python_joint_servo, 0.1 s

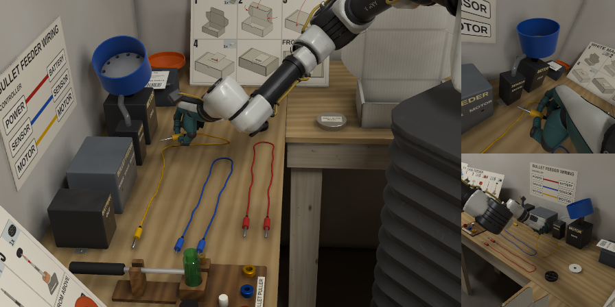R joints -29 54 98 0 -78 138, 272 -630 77, 28 -25 -93, -31 -94 16, 2, tips 18 34 106, 19 57 108, 6 45 63, -11 43 56, -22 42 51. Torso joints 426. Base. Camera 883 451 809, -49 -69 -53, -80 59 -4
arm.servo_j([-0.506, 0.949, 1.713, -0.006, -1.360, 2.413])
arm.gripper.move(0.002)
arm.move_thumb(0.018, 0.034, 0.106)
arm.move_index(0.019, 0.057, 0.108)
arm.move_middle(0.006, 0.045, 0.063)
arm.move_ring(-0.011, 0.043, 0.056)
arm.move_little(-0.022, 0.042, 0.051)
torso.move(0.426)
base.move(0.000, 0.000, 0.000)

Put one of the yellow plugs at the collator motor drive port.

arm.servo_j([-0.668, 1.118, 1.667, 0.133, -1.305, 2.624])
arm.gripper.move(0.000)
arm.move_thumb(0.018, 0.037, 0.105)
arm.move_index(0.020, 0.053, 0.106)
arm.move_ring(-0.011, 0.044, 0.055)
